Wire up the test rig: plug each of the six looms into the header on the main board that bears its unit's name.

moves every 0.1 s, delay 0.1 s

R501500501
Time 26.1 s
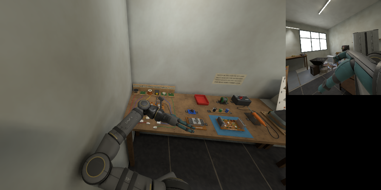C536 R550609339588547505526460412081t513490603i518589604m503590605e462609291

Rm500499500
Ri498500500m500484499
Ri496500500m500463488
Ri496500500m501452468
Ri497500500m502462463
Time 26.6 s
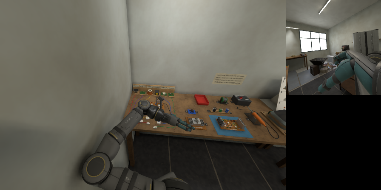C536 R551609339588547505526460412074t513490603i515589604m503564600e462609291

Rm502482471
hold
Rm500498494
Rm500500496
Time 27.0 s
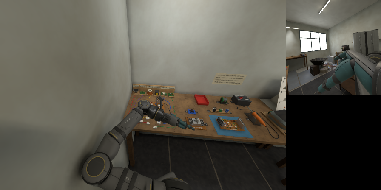C536 R551609339588547505526460412061t513490603i513589604m505537566e462609291

R500497500
R500491500e500491499
R500482500e500483500
R501473500e500474500
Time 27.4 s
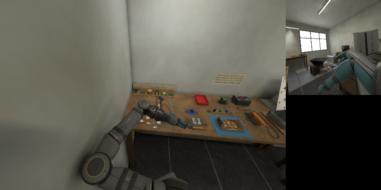C536 R550608339588547505526460412061t513489603i513589604m505537563e462609291

R501466501e500469501
R501466501e500468500
R501467501e500469500
R501470500e500470500
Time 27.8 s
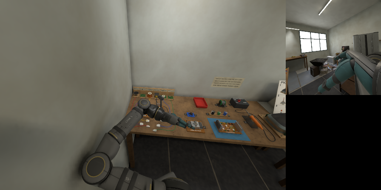C536 R550607339588547505526460412061t513489603i513589604m505537563e462609291

R501470500e500470500
R501472500e500470500
R500476501e500472500
R500484501e500480500
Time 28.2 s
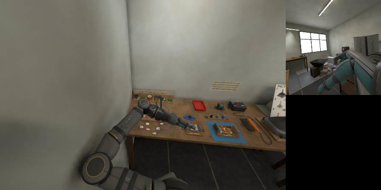C536 R551608339588547505526460412061t513489603i513589604m505537563e462609291

hold
hold
hold
hold
B502500494
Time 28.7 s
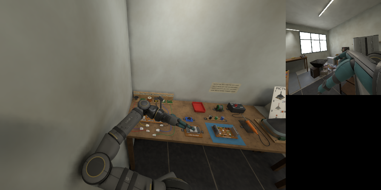C536 R550609339588547505526460412061t513489603i513589604m505537563e462608291

B508499480
R501500501 B516498462
B522497446
B527497434
